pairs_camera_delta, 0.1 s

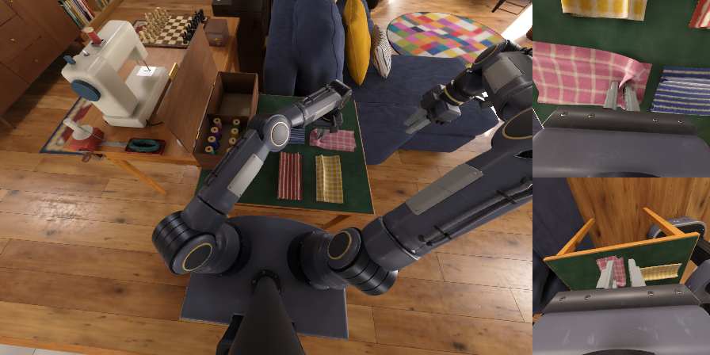R 492 -176 608, -20 39 90, -17 89 -43, 26. L 244 -188 802, 1 43 90, -100 -7 5, 12. Base. Head 6 64. Camera 656, 0 -43 -90

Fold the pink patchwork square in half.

R: position x=+0 y=+0 z=+0 | L: position x=+0 y=+1 z=+3 rotation rx=-0.3 ry=-0.1 rz=+0.0 grip=-4 | base forward=+0 left=+0 turn_left=+0.0
